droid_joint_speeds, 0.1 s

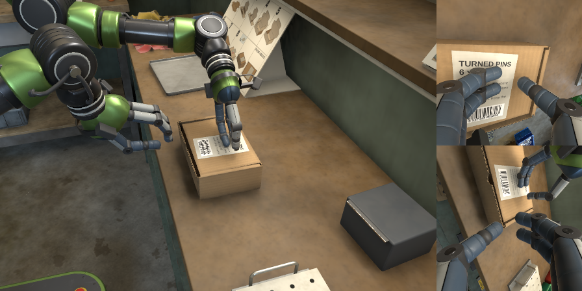R joints -19 -14 123 8 -96 19, 469 -85 151, 75 16 -64, 66 -13 74, 16, tips 0 -17 146, 12 16 146, -12 16 147. L joints -12 28 56 64 -75 88, 629 -45 87, 5 -40 -91, 0 -92 40, 19, tips 0 19 146, 12 -17 146, -12 -17 146. Torso joints 757. Base. Camera 436 -661 554, 20 78 -60, 97 -25 0

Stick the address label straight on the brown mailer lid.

[0.00, 0.00, 0.00, 0.00, 0.00, 0.00, 0.87, 0.000, 0.000, 0.000, 0.000, 0.000, 0.000, 0.000, 0.000, 0.000, -0.01, -0.11, 0.15, -0.01, -0.01, 0.06, 0.82, 0.000, 0.000, 0.000, 0.000, 0.000, 0.000, 0.000, 0.000, 0.000, -0.001, 0.000, 0.000, 0.00]
